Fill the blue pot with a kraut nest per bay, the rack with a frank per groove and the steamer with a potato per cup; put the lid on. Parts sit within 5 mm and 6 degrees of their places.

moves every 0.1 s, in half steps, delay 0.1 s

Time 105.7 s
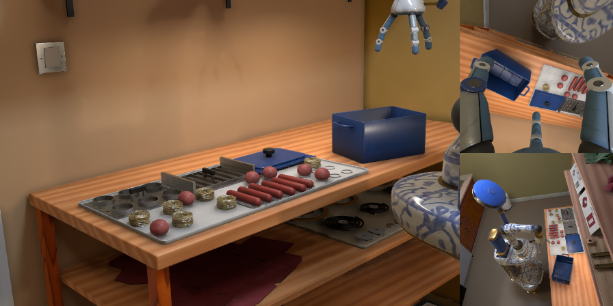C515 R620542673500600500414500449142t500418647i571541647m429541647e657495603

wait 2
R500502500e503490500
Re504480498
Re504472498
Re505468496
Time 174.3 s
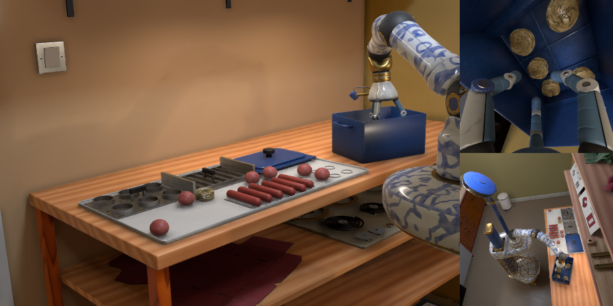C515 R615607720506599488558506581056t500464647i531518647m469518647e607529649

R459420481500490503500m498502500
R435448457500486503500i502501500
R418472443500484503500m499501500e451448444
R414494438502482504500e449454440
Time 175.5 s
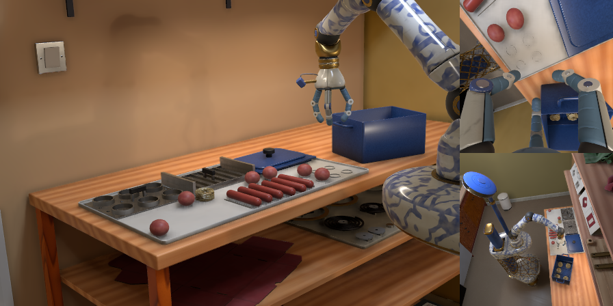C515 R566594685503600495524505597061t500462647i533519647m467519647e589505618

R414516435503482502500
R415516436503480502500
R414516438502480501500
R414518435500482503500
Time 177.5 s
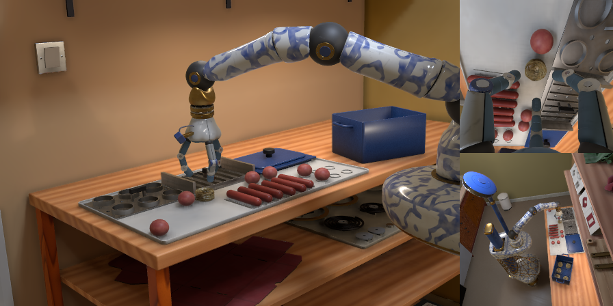C515 R478612620498600506458493591061t500462647i533519647m467519647e554532589

hold
hold
R500514503
R501530506
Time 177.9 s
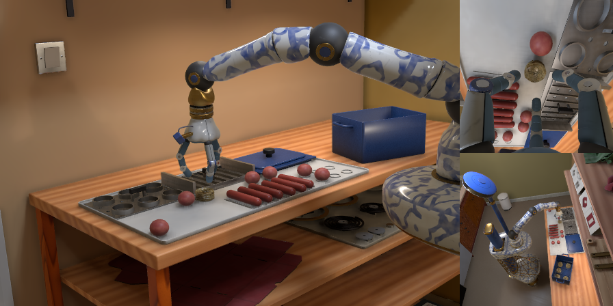C515 R478612620497600507458493590061t500462647i533519647m467519647e554532588

R501544506
R502552501t500504500i497498500m502498500
R500544500t500506500i495497500m504497500
R500528500t500506500m504497500
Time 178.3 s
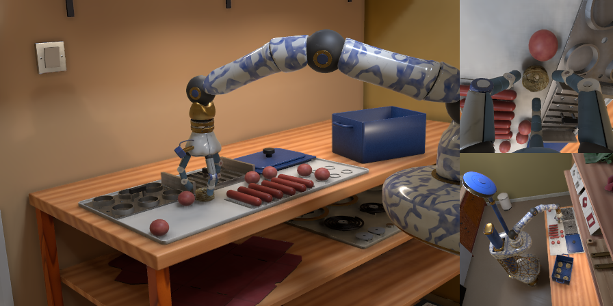C515 R478622620497600507458493591058t500464647i532518647m468519647e552536589

R502512501t500506500i495497500m505498500
Rt500506500i495497500m505498500
Rt500503500i498499500m505498500
Rt500503499i496498499m503498499
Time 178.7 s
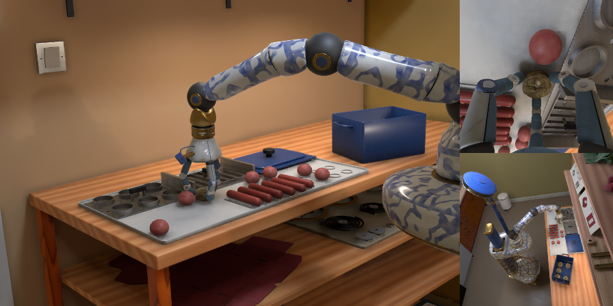C515 R478625620497600507458493591048t500469647i528516647m472517647e552538589

Rt500503498
Ri495497498
hold
Ri496498499m503498499
R500496500
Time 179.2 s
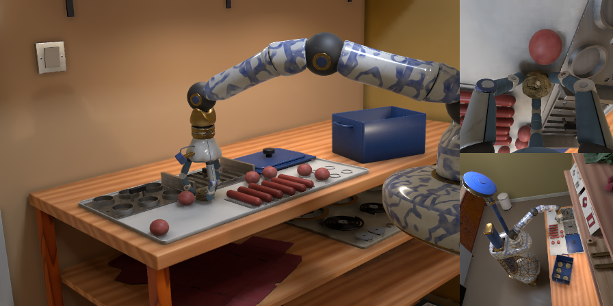C515 R478625620497600507458493591047t500470647i527516647m472516647e552537589

R502480501
R507462507
R529452525
R551450546
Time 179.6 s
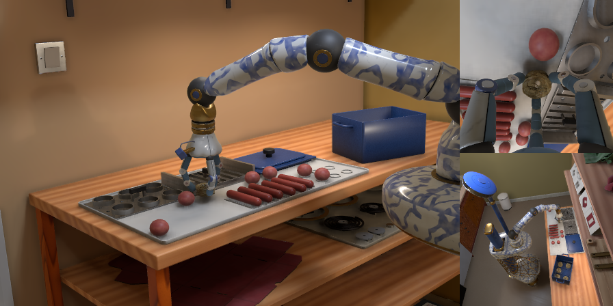C515 R478621621497600507458493591047t500470646i527516647m472516647e553535589

R568458560
R573470566
R578474569503500500500
R579476568
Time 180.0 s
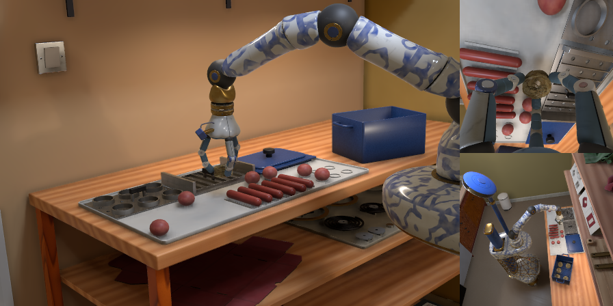C515 R492612633496600507458492590047t500470646i527516647m472516647e561521593

R578476567e535460520
R578476569
R577476568
R578476567
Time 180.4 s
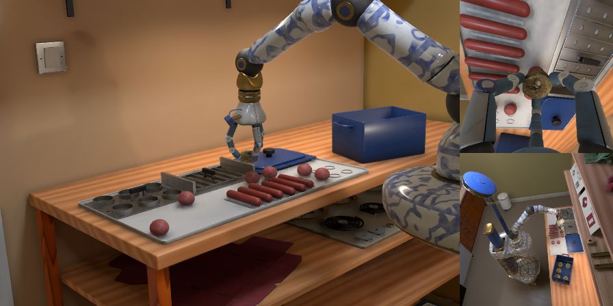C515 R509607648496600508458491590047t500470646i527516647m472516647e570511598

R578476567501500498500
R578476567503500500500i497497499m504498499
R578476569
R577476568
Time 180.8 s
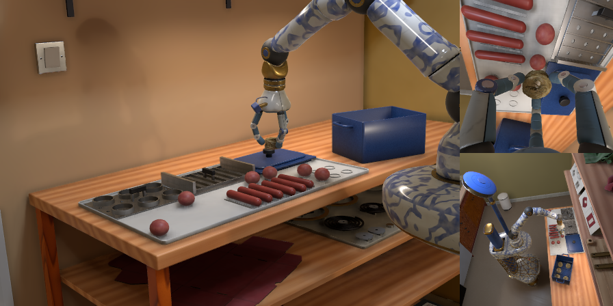C515 R527602663496600509458490590047t500470646i527516647m472516647e579504604

R577476568
R578476567
R578476567502500501500
R577476568
